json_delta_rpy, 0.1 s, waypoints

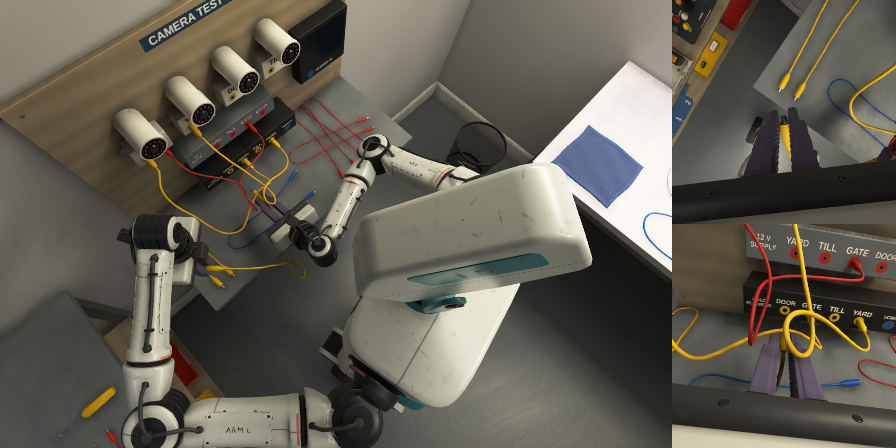R 518 -41 118, 92 -17 -35, -19 -98 0, 13. L 482 193 197, 0 0 -100, 56 -83 0, 12. Base. Camera 149 198 1038, 16 -30 -94, -82 -57 4

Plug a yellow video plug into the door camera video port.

{"right": {"position": {"x": 3.5, "y": -1.0, "z": -11.0}, "rotation": {"roll": 0.0, "pitch": -0.1, "yaw": 0.4}, "grip": 0.00}, "left": {"position": {"x": -0.1, "y": 0.0, "z": -0.2}, "rotation": {"roll": 0.0, "pitch": 0.0, "yaw": 0.3}, "grip": 0.00}}
